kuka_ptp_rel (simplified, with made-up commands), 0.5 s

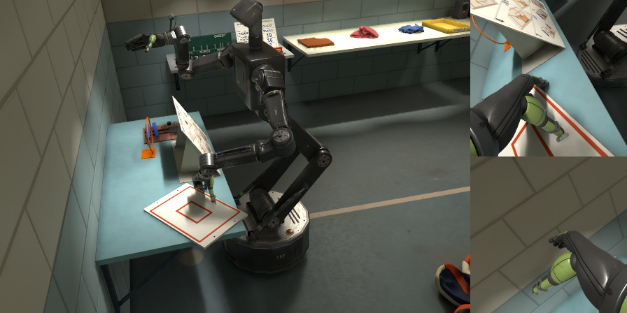R joints 66 34 -28 126 22 -91 112, 539 -157 1254, 74 62 -26, 67 -73 17, 96, tips 15 -12 123, 21 106 124, 4 106 125, -13 107 122, -28 104 102. L joints 15 65 -33 96 94 -65 -73, 368 340 726, -1 9 -100, -14 99 9, 96, tips 15 11 123, 24 -106 124, 6 -106 125, -10 -40 66, -21 -39 59. Torso joints 380. Base. Camera 586 1723 1724, -21 -84 -51, -96 28 -6

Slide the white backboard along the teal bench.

R: PTP_REL {A1 -0.04, A2 -0.01, A3 -0.02, A4 -0.13, A5 -0.03, A6 0.12, A7 -0.03}
L: PTP_REL {A1 -4.44, A2 3.36, A3 0.93, A4 3.51, A5 1.50, A6 3.40, A7 -0.04}
L: SET_thumb({thumb_x -0.5, thumb_y -0.4, thumb_z -0.9})
